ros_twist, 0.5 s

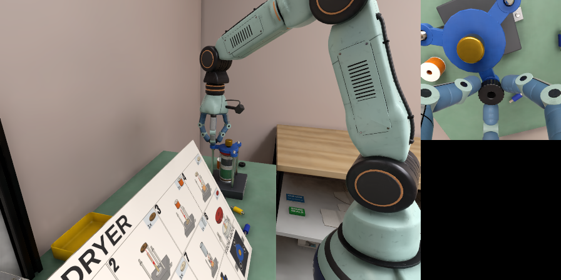R 388 -186 175, 0 0 -100, 75 66 0, 26, tips 0 -21 147, 19 11 147, -18 11 147. Base. Camera 203 543 448, 24 -91 -35, -96 -27 3

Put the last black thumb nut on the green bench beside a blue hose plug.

twist: {linear: {x: 0.000, y: 0.000, z: 0.000}, angular: {x: 0.00, y: 0.00, z: 0.05}}
gripper: {position: 0.007}
thumb: {thumb_x: 0.000, thumb_y: 0.018, thumb_z: -0.009}
index: {index_x: -0.024, index_y: -0.015, index_z: -0.014}
middle: {middle_x: 0.026, middle_y: -0.014, middle_z: -0.015}
cmd_vel: {linear: {x: 0.000, y: 0.000}, angular: {z: 0.000}}
